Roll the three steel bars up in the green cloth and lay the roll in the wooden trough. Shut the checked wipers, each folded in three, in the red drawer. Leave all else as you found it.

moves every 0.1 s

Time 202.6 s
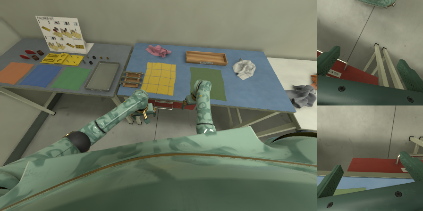C561 R556665334499600499401499485110e550610263 L478657314500600500401500484110e425601265

hold
Re506501500
Re514502499
Re518502499
hold
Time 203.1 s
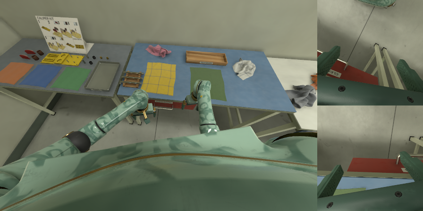C561 R556665334500600499401500485110e555610262 L478657315500600500401500484110e425601265

hold
hold
hold
B502498499
B505496497
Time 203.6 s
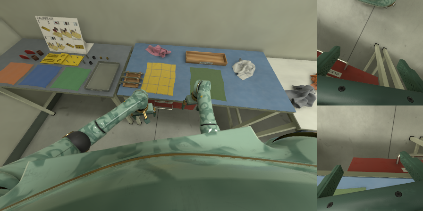C561 R556664334500600499401499485110e556610263 L478657315500600500401500484110e426601265

B509493495
B512491493
B515489491
B517486489
B520484488
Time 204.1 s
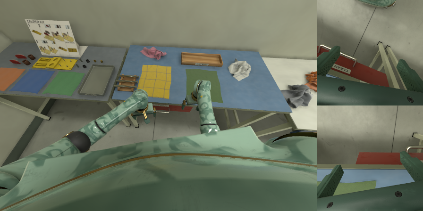C561 R556664334500600499401499485110e555610262 L478657315500600500401500484110e425601264

B523482487
B525480486
B526479484
B528478483
R500499499 B529476482
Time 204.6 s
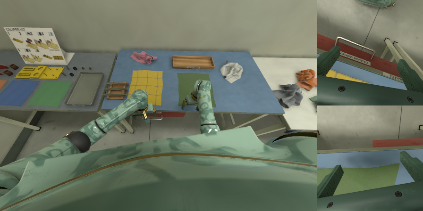C561 R556664334499600499401499485110e555610261 L478657315500600500401500484110e424601263

B530475482
B532475482
B532475481
B532474481
L500499499 B531474481
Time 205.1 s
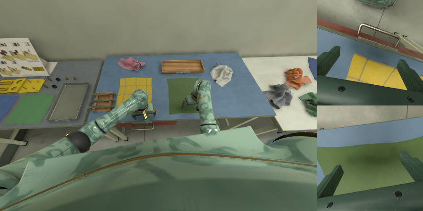C561 R556664334499600499401499485110e556610262 L478657314500600500401500484110e426601265

B531475482
B530476482
B528477483
B527479484
B525480485
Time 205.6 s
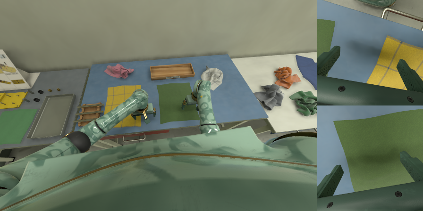C561 R556664334499600499401499485110e555610261 L478657314500600500401500484110e424601263

B523482486
B521484488
B518485489
B515487491
B513490493
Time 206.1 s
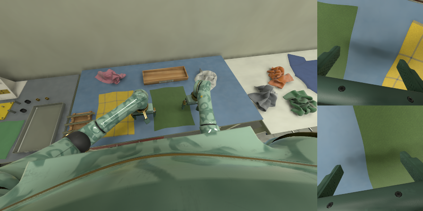C561 R556665334499600499401499485110e555610261 L478657314500600500401500484110e425601264

B510493495
B506496496
B503498498
hold
hold
